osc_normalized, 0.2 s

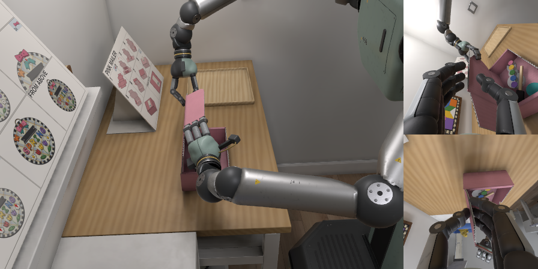R 667 -162 168, -2 56 -82, -100 -3 1, 0, tips 0 -8 143, 23 6 146, 0 6 146, -23 7 146. L 610 109 239, 11 -99 -6, -42 1 -91, 20, tips 0 20 145, 23 -18 147, 0 -18 146, -23 -19 147. Base. Camera 573 989 890, 3 -80 -60, -100 0 -6

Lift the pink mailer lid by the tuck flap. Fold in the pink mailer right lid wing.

[0.000, 0.000, 0.000, 0.000, 0.000, 0.000, 0.99, 0.000, -0.005, 0.006, 0.000, 0.000, 0.000, 0.000, 0.000, 0.000, 0.000, 0.000, 0.000, 0.013, 0.137, 0.015, 0.126, -0.246, -0.087, 0.68, 0.000, 0.000, 0.000, 0.000, 0.000, 0.000, 0.000, 0.000, 0.000, 0.000, 0.000, 0.000, 0.000, 0.000, 0.000]
